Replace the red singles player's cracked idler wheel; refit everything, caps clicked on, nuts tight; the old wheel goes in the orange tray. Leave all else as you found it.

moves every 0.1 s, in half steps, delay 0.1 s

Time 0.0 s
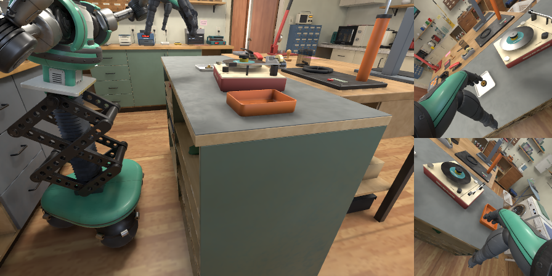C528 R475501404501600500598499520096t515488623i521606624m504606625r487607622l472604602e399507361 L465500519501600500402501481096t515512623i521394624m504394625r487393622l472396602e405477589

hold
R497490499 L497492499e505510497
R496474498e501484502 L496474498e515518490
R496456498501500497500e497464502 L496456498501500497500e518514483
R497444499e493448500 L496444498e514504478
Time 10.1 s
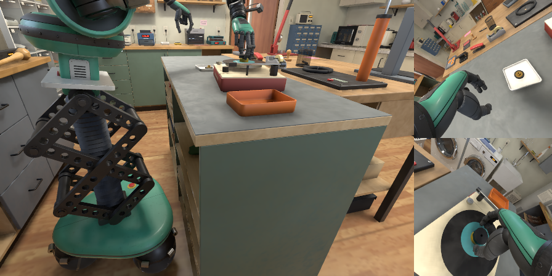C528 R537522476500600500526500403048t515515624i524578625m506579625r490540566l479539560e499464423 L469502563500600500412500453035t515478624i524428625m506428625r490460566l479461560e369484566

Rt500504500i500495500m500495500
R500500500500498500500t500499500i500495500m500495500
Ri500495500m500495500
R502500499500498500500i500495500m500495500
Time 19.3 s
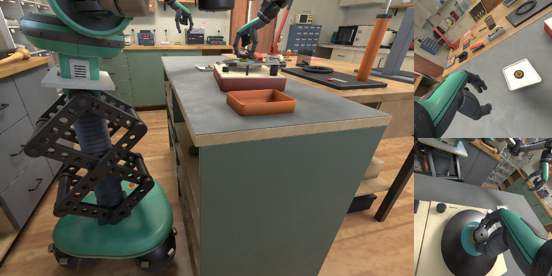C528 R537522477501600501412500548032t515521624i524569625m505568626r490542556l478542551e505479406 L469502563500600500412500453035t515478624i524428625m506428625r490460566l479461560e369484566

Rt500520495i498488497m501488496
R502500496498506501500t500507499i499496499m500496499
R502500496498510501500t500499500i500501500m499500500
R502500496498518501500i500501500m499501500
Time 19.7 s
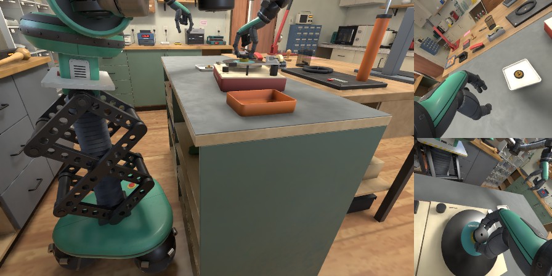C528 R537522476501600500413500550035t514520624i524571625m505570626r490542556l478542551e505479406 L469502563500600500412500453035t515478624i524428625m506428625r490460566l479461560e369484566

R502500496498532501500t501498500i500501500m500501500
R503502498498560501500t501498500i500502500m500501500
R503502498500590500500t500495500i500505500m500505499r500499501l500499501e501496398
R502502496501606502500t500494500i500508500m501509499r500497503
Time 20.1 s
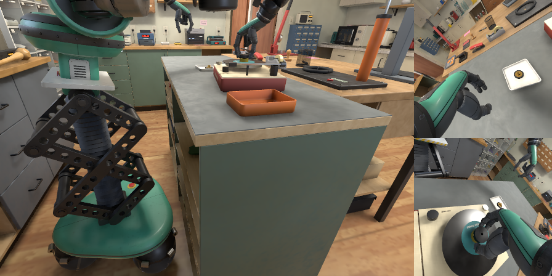C528 R538522476501600499432501573040t515519624i524574626m505573626r490542556l478542551e506479398 L469502563500600500412500453035t515478624i524428625m506428625r490460566l479461560e369484566

R499498496501608502500i499508499m501509498r500499506l501498505e486480401
R497500499501604502500t500498500i499504499m501504499r500499505l501499504
R497498502503600501500i499500500m501500500
R496500501503596501500i500498500r500500502l501499503e485466460
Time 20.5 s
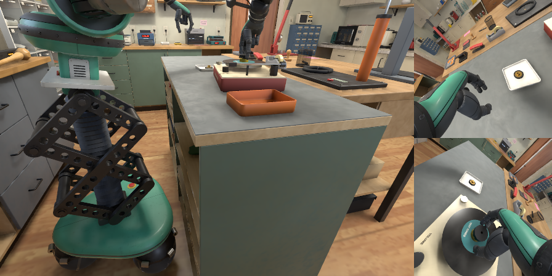C528 R538522476500600499510501600053t515514624i523582625m506581625r490540562l479540555e503474375 L469502562500600500412500453035t515478624i524428625m506428625r490460566l479461560e369483566

R497498499501594502500r500500502
R499498498501592502500m500499500r500500502l500499503
R500498500500594500500r500500502e501466519
R500500500497598499500
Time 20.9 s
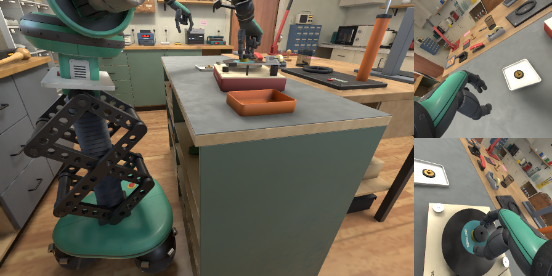C528 R538522476500600500563500578051t515514624i523580625m507580625r490540564l479539558e501469373 L469502562500600500412500453035t515478624i524428625m506428625r490460566l479461560e369484566

R501498502497602499500r500500501l500501501e507466560
R501498502497606499500
R500498500497608499500e507476592
R500498500497608499500
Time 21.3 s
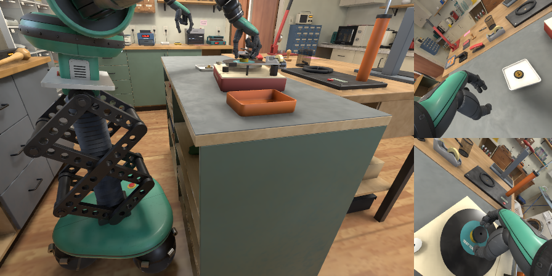C528 R538522476500600500599500516051t515514624i523580625m507580625r490540566l479539559e502462384 L469502562500600500412500453035t515478624i524428625m506428625r490460566l479461560e369484566

R500498500497608499500e498490600
R498500501498608501500
R498500501498608501500
R496502501498608501500e483504599
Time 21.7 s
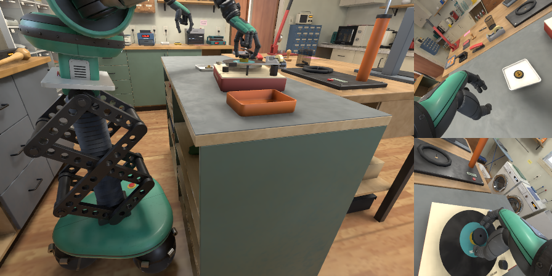C528 R538522476500600501576500435051t515514624i523580625m507580625r490540566l479539560e502462408 L469502562500600500412500453035t515478624i524428625m506428625r490460566l479461560e369484566

R497500499498606501500e473492598
R499494503499590498500
R497498502498550501500
R497500499498516501500
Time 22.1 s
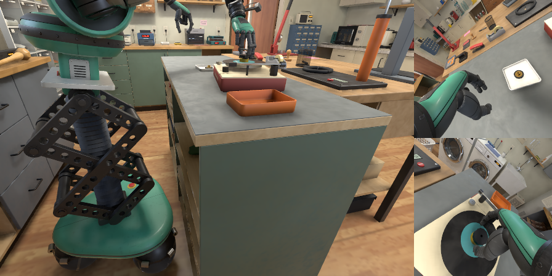C528 R537522476501600500528500404051t515514624i523580625m507580625r490540566l479539560e498462422 L469502563500600500412500453035t515478624i524428625m506428625r490460566l479461560e369484566

R501500497500502500500
hold
Rt500504500i500496500m500496500
R498500501500498500500t500505500m500495500
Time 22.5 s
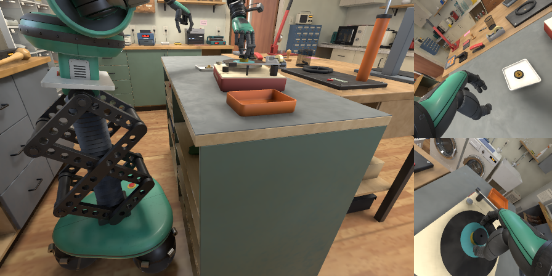C528 R537522476500600500525500403051t515514624i523580625m507580625r490540566l479539560e498463423 L469502562500600500412500453035t515478624i524428625m506428625r490460566l479461560e369484566

Ri500496500
R500498500500498500500t500504500i500496500m500496500
Rt500504500i500496500m500496500
R502498499500498500500t500499500i500496500m500496500
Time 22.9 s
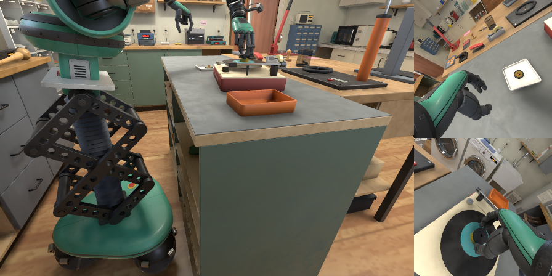C528 R537522476500600500526500404041t515518624i523574625m506574625r490540566l479539560e498463423 L469502562500600500412500453035t515478624i524428625m506428625r490460566l479461560e369484566

Ri500496500m500496500
R499500498500498500500i500496500m500496500
R499500498500482500500i500496500m500499500
R500500500500446500500i500497500m500501500e507474461
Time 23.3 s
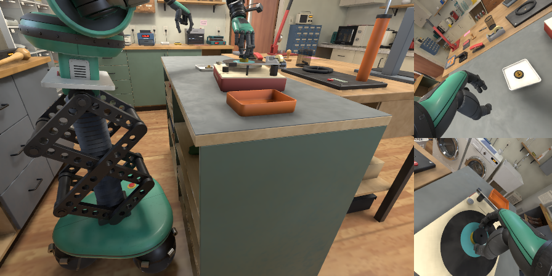C528 R537522476500600500528500404037t515517624i523569625m506570625r490540566l479539560e498463423 L469502562500600500412500453035t515478624i524428625m506428625r490460566l479461560e369484566

R500500500501412502500t500504500i500500501m500499500
R499498498501396502500t501512498i500496499m500494498r500501498l500500498e511466420
R499500498501392502500t502521496i499491498m499490497r500500497
R499500498500390500500t501527493i498487496m499488496l501500497e506482399
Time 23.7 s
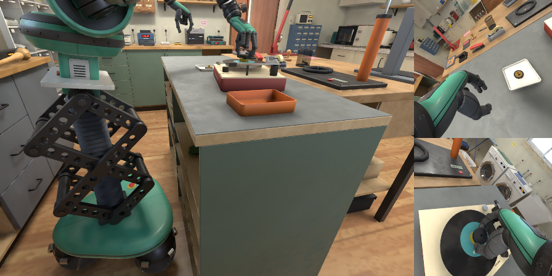C528 R538522476500600500579500439034t516519624i524569626m506568625r490540564l479539559e500457411 L469502562500600500412500453035t515478624i524428625m506428625r490460566l479461560e369483566

R499498498503390501500t500527493i498486496r500500497
R498500497503390501500t500528492i498485496m500487496r500500497l501501498e501504398
R498500497503390501500m500486495l500500498
R498500497501390502500i498484495r500500497l500500498
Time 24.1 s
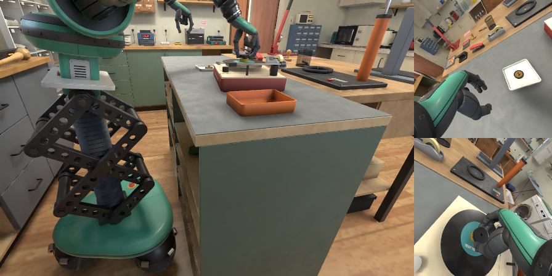C528 R538522476500600500599500514032t517522624i524569625m506568625r491540561l479540556e501456391 L470502562500600500412500453035t515478624i524428625m506428625r490460566l479461560e369484566

R499500496501394502500e494530424
R499500496503400501500t499526492r499501497l500501498
R499500496503406501500
R501500494503412501500
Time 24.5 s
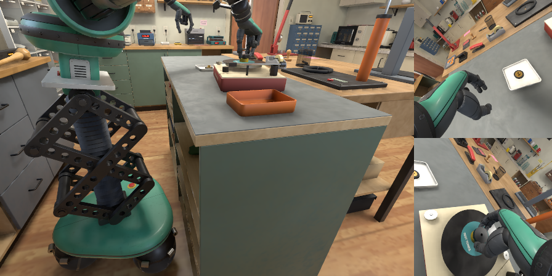C528 R538522476500600499557500582032t516522624i524569625m506569625r490541558l479541553e500463374 L470502563500600500412500453035t515478624i524428625m506428625r490460566l479461560e369484566

R502500496501414502500r500501499l500501498e511550498
R502500496500410500500e517568515
R502500496500400500500
R504500495499392503500r500501499
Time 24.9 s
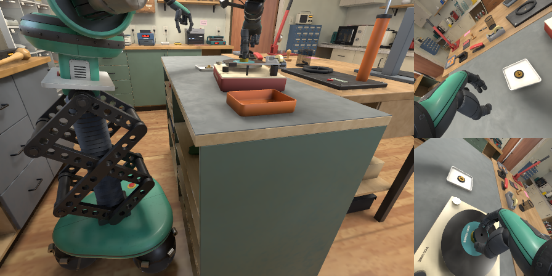C528 R538522477501600500504500600032t516522624i524569625m506569625r490541557l478542551e502472375 L469502563500600500412500453035t515478624i524428625m506428625r490460566l479461560e369484566

R504500495499390503500
R502500496499390503500e512514613
R502500496499390503500
R502498496499410503500
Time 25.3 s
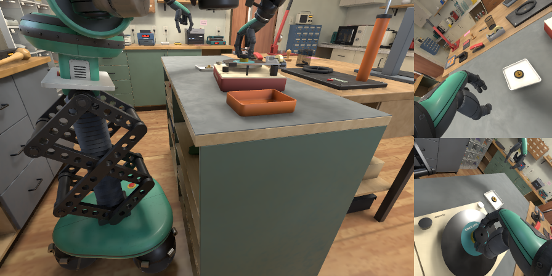C528 R537522477501600500432501573032t516522624i524570625m506569625r490542556l478542551e506479392 L469502563500600500412500453035t515478624i524428625m506428625r490460566l479461560e369484566

R502498496499452503500t499525492m500484494r500501500
R502498496498484501500
hold
hold
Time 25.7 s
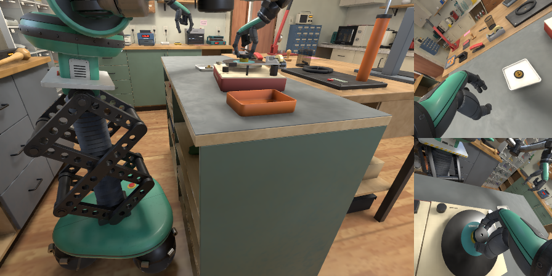C528 R537522477500600500412500547032t514522624i524569625m506569625r490543556l478542551e505479407 L469502562500600500412500453035t515478624i524428625m506428625r490460566l479461560e369484566

R503500498498506501500t500514497i499491498m500491497
R503500498498512501500t500501500i500499500m500499500
R504500495500520500500t501499500i500501500m500501500
R504500495500530500500t501499500i499501500m500501500
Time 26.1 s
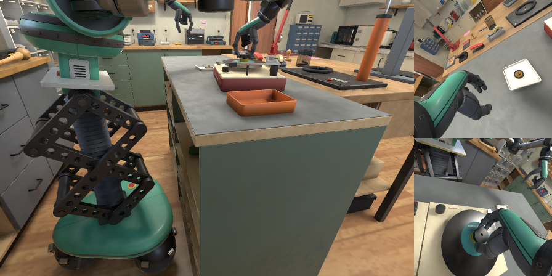C528 R538522476501600500415500553035t514521624i525571626m507571626r490543556l478542551e506479405 L469502562500600500412500453035t515478624i524428625m506428625r490460566l479461560e369484566

R503500498498560501500t501498500i499501500m500501500e504494427
R503502498498590501500t500497500i499501500m500501500
R502502496499606503500t500493500i500507499m500507499r500499502l500499501
R499500496501608502500i500508499m500509499r500500504l501498505e486480401
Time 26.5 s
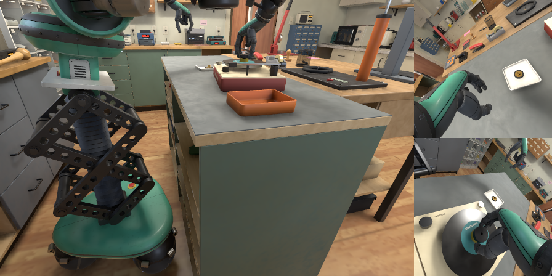C528 R538522476501600499447501585040t515519624i524574626m507574626r490543556l478542551e506479392 L469502562500600500412500453035t515478624i524428625m506428625r490460566l479461560e369484566

R499500498501604502500i499507499r500499504l500499504
R497498499503600501500i500502500m500502500r500498506l500499503
R497500499501596502500i500499500m500499500l500500502
R497498499501594502500r500499504
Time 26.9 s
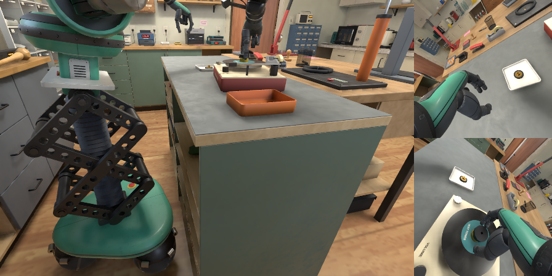C528 R538522476500600499518501598053t515514624i524582625m507581625r490541562l478540555e503474375 L469502562500600500412500453035t515478624i524428625m506428625r490460566l479461560e369484566

R498498501500594500500l500500502e494458502
R500500500500596500500r500500502
R500498500500598500500l500500502
R500498500499602498500
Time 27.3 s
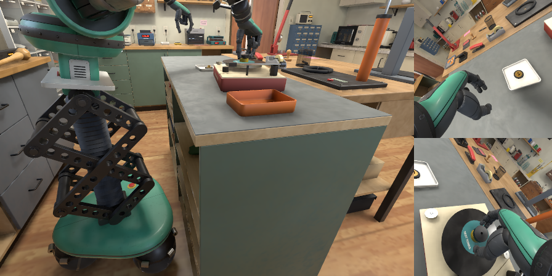C528 R538522476499600500575500566052t515513624i524580625m507580625r490540565l478540558e501467374 L469502562500600500412500453035t515478624i524428625m506428625r490460566l479461560e369484566

R500498500497606499500l501499502e508468579
R500500500497608499500
R501498502497608499500
R500500500497608499500e501496604
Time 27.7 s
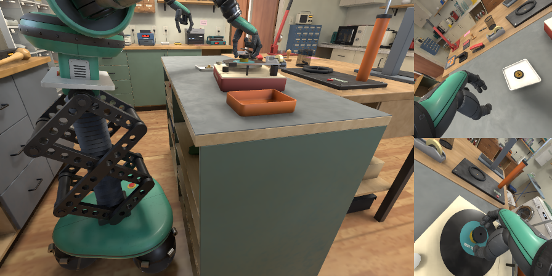C528 R538522476500600501600500497052t515513624i524580625m507580625r490540566l479539560e503461388 L469502562500600500412500453035t515478624i524428625m506428625r490460566l479461560e369484566

R500500500498608501500
R498500501498606501500e490506599
R496500501497606502500e480498598
R497498499498606501500e476498599
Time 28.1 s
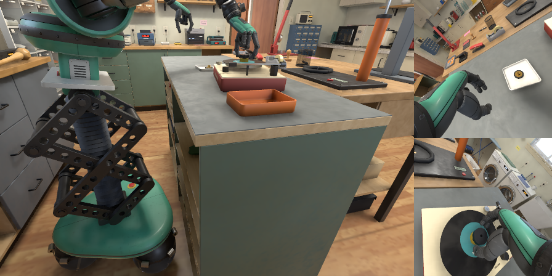C528 R538522476500600501563500422052t515513624i524580625m507580625r490540566l479539560e501461413 L470502562500600500412500453035t515478624i524428625m506428625r490460566l479461560e369484566

R498496501500590500500
R498498501500552500500
hold
hold
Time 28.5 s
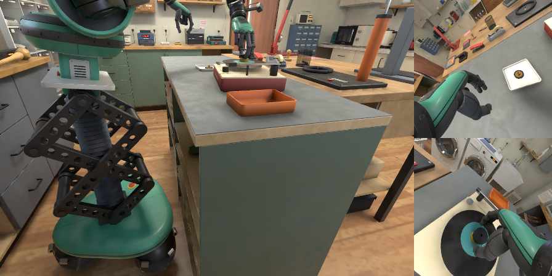C528 R537522476500600500525500403052t515513624i524580625m507580625r490540566l479539560e498463423 L469502563500600500412500453035t515478624i524428625m506428625r490460566l479461560e369484566

hold
Rt500504500i500495500m500496500
R500500500500498500500t500505500
Ri500495500m500496500
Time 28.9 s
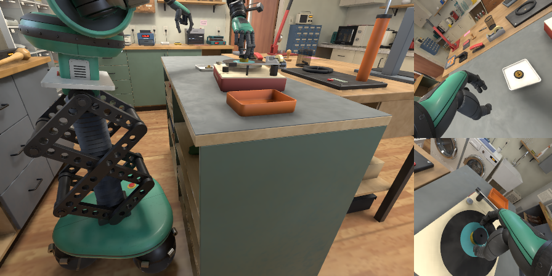C528 R537522476500600500526500403046t515516624i524577625m507577625r490540566l479539560e498463423 L469502562500600500412500453035t515478624i524428625m506428625r490460566l479461560e369484566

R500498500500498500500t500504500i500496500m500496500
R500498500500498500500t500503500i500496500m500496500
R500498500500498500500t500503500i500496500m500496500
R500500500500498500500t500498500i500496500m500496500
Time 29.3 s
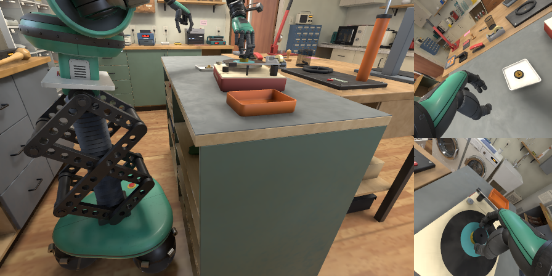C528 R537522476500600500527500404038t515519624i524572625m507573625r490540566l479539560e498463423 L469502562500600500412500453035t515478624i524428625m506428625r490460566l479461560e369484566

R499500498500492500500i500496500m500496500
R501500497500458500500i500501500m500496500e505476472
R500500500500420500500m500496500
R499498498500398500500t501506500i500498500m500499500
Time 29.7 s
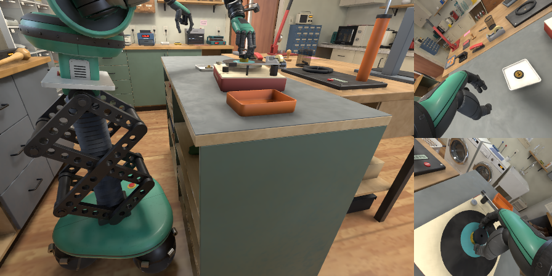C528 R538522476500600500546500411038t515517624i524571625m507569625r490540566l479539560e499461420 L470502562500600500412500453035t515478624i524428625m506428625r490460566l479461560e369484566

R499498498501392502500t501518497i499491499m499495498r500500497l500501498e510472408
R500498500501392502500t502528494i498487497m499490496l501500497
R500500500500392500500t502527493i498487497m499488495r500500497l501500497e504490403
R499500498502390499500t502527492i498485496m500486495r500500497l501500497
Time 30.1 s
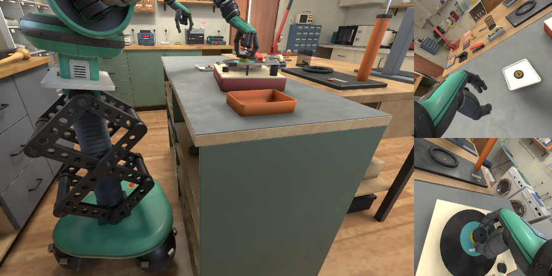C528 R538522476500600500597500478032t516521624i523569625m505568625r491540563l479539557e501455398 L469502562500600500412500453035t515478624i524428625m506428625r490460566l479461560e369484566

R499500498503390501500t501527492i499484496e499514399
R499500498501390502500r500500497l500500498
R499500498501392502500i498483495r499500497l500500498
R499500498503398501500e495532440
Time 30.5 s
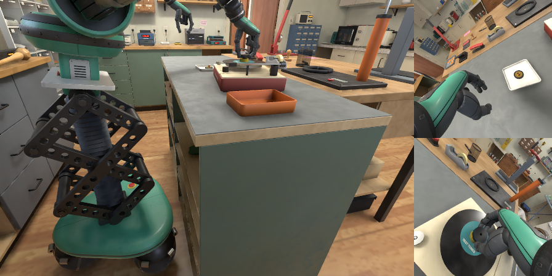C528 R538522476500600499589500545031t515523624i525570626m506568625r491540560l479539555e501458383 L470502562500600500412500453035t515478624i524428625m506428625r490460566l479461560e369484566

R499500498503406501500m500485494r500501497l500501498
R499500498501410502500
R499500498501412502500
R499500498501410502500r499501499l500501499e516568509
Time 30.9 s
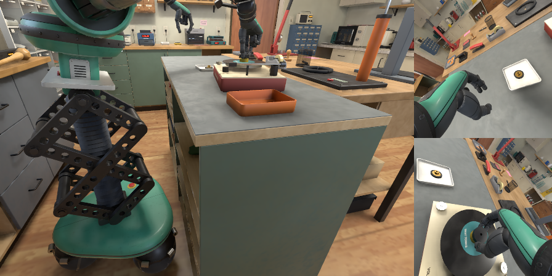C528 R538522476501600500540500592031t515522624i524569625m507568625r490541557l479540552e500465374 L470502563500600500412500453035t515478624i524428625m506428625r490460566l479461560e369484566

R499502496499404503500
R499502496499396503500
R499500496499390503500r500502499l500501499
R499500496499388503500
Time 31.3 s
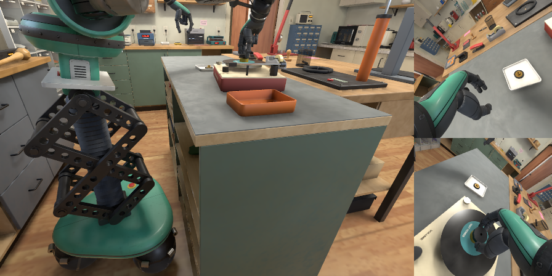C528 R538522477501600500471500596031t515523624i524570625m507568625r490542557l478541552e504476380 L469502563500600500412500453035t515478624i524428625m506428625r490460566l479461560e369484566

R499500496499390503500
R499500496499400503500e495498624
R500500493499438503500
R500498493498476501500
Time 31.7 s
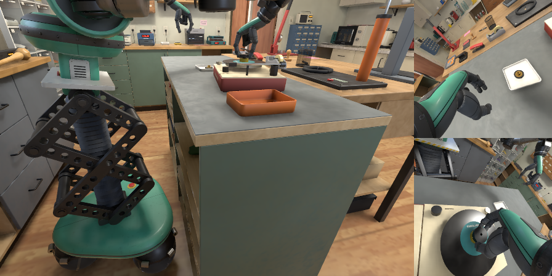C528 R538522477501600501414500552031t514523624i524569625m507568625r490543556l478542551e506479403 L469502563500600500412500453035t515478624i524428625m506428625r490460566l479461560e369484566

hold
Rt504525493
Rt503518496i498488497m499489496
R502500496497506502500t501505499i499496499m500496499
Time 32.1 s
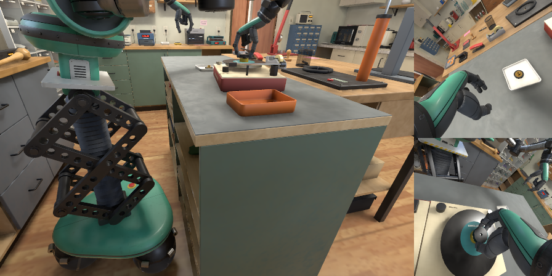C528 R538522477501600501412500548031t514523624i524569625m507569625r490543556l478542551e505479407 L469502563500600500412500453035t515478624i524428625m506428625r490460566l479461560e369484566

R504500495497512502500t500499500i500501500m500501500
R502500496498520501500t500499500i500501500
R502500496498534501500t500498500i500501500m500501500
R502502496498562501500t500497500i500501500m500501500
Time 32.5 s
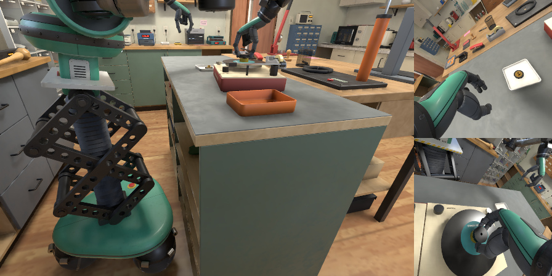C528 R538521477501600500417501556036t513521624i525572626m507572626r490543556l478542551e506479405 L469502562500600500412500453035t515478624i524428625m506428625r490460566l479461560e369484566

R502502496499590503500t501494500i500505500m500505500r500499502l500499501e498496395
R501500497501606502500t501493500i499508499m500509499r500498504l500498504
R501500497501608502500i498508499m500509499r500497505l501497504
R496502498501606502500t501498500i499504499m500504499r500499506l501499505e483474422
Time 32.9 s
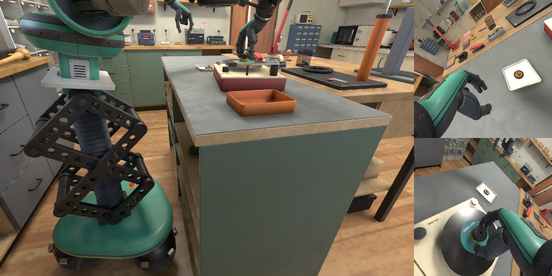C528 R539522476501600499466501594049t514515624i524579625m507579625r490541559l478540553e505478386 L470502562500600500412500453035t515478624i524428625m506428625r490460566l479461560e369484566

R497500499502604503500i500500501m500499500
R496498501501598502500i500498500r500500504l500500503
R497498499501594502500i500498500
R497498499500594500500r500500502l500500502
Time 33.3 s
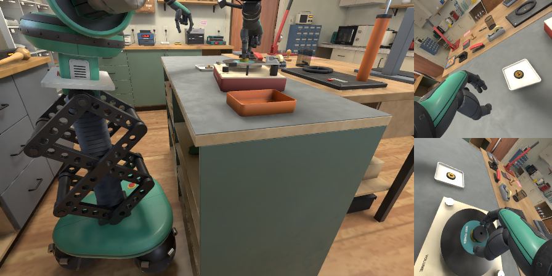C528 R538522476500600500545501590051t515514624i524580625m507580625r490540565l478539558e501470373 L469502562500600500412500453035t515478624i524428625m506428625r490460566l479461560e369484566

R500500500500596500500r500500501e502464521
R498500501500598500500l501500501
R500500500497602499500
R500498500497606499500e508470579
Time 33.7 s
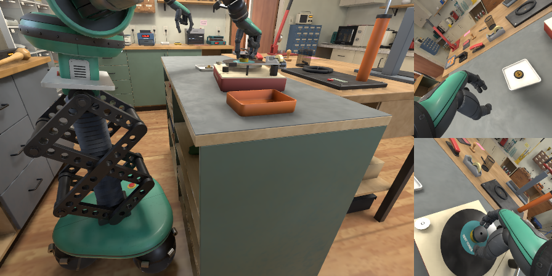C528 R538522476500600501588500548051t515514624i524580625m507580625r490540566l479539559e501465377 L469502562500600500412500453035t515478624i524428625m506428625r490460566l479461560e369484566

R500498500497608499500
R500498500497608499500
R498500501497608499500e499498605
R498500501498608501500
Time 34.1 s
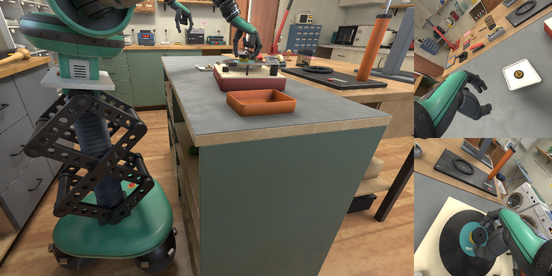C528 R538521476500600501597500474051t515514624i524580625m507580625r490540566l479539559e503461394 L469502562500600500412500453035t515478624i524428625m506428625r490460566l479461560e369484566

R496500501497608502500e488504603
R496500501497608502500e478496602
R497498502498606501500e474502597
R498496501500582500500
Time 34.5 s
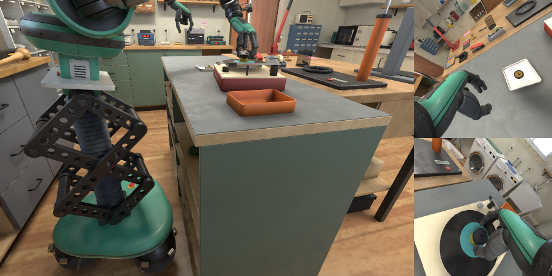C528 R538522476500600500551500414051t515514624i524580625m507580625r490540566l479539559e501461414 L470502562500600500412500453035t515478624i524428625m506428625r490460566l479461560e369484566

R498498501500542500500
hold
hold
R499500498
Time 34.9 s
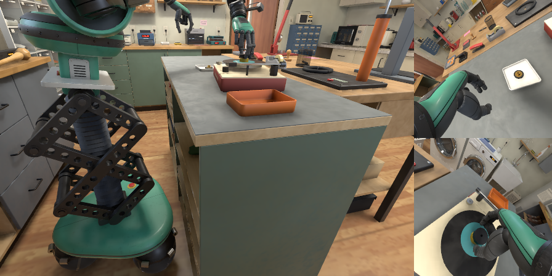C528 R537522476500600500525500403051t515514624i524580625m507580625r490540566l479539559e498463423 L470502562500600500412500453035t515478624i524428625m506428625r490460566l479461560e369483566

hold
hold
Rt500505500i500495500m500495500
hold
R500498500500498500500i500495500m500495500
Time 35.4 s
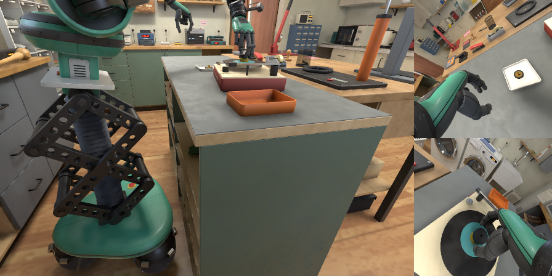C528 R537522476500600500526500403049t515515624i524579625m507579625r490540566l479539559e499463423 L469502562500600500412500453035t515478624i524428625m506428625r490460566l479461560e369483566

Rt500504500i500496500m500495500
R500500500500498500500i500496500m500496500
Rt500499500i500496500m500496500
R499500498500498500500i500496500m500495500
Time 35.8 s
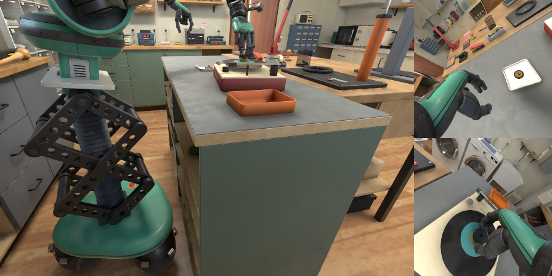C528 R537522476500600500527500404038t515519624i524573625m507572625r490540566l479539559e499463423 L469502562500600500412500453035t515478624i524428625m506428625r490460566l479461560e369483566

R499500498500492500500i500496500m500501500
R502498499500458500500i500496500e504476471
R502500499500420500500t500501500i500501500m500499500
R499500498500398500500t501512499i499496499m499493499r500500499l500500499
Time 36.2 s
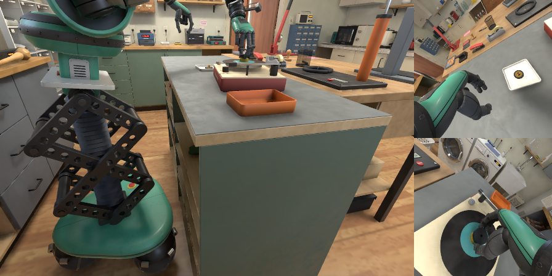C528 R538522476500600500538500408038t515517624i524569625m507571625r490540566l479539559e499461420 L470502562500600500412500453035t515478624i524428625m506428625r490460566l479461560e369484566

R499498498500392500500t501523496i499491498m499488497r500500497l500500497e510472411
R501498497501390502500t502530492i499487496m499487495
R501498497501390502500t501528492i499487496r500500497l501500497e504490400
R501500497503392501500t500529492i498485496m500486495r500500497l501501498
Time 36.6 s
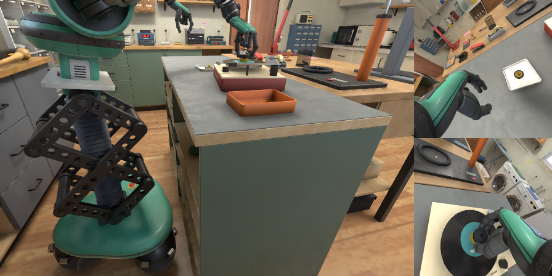C528 R538522476500600500591500459033t517520624i524568625m506568625r490540563l479539557e501456403 L469502563500600500412500453035t515478624i524428625m506428625r490460566l479461560e369484566

R501500497502392499500l501501498e498512397
R499500496502390499500r500500497l500500498
R499500496501392502500l500500498
R502500496501398502500i498484495r500501497l500500498e495534436
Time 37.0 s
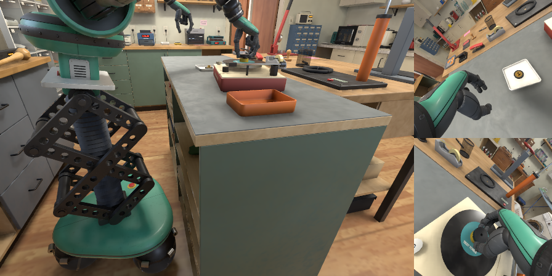C528 R538522476500600500593500536032t517521624i524569625m506568625r490540560l479540554e501458383 L469502563500600500412500453035t515478624i524428625m506428625r490460566l479461560e369484566

R502500496503404501500
R502500496503410501500t499527492m499484494r500501498l500501498
R502500496501412502500
R503500498500410500500e515564511
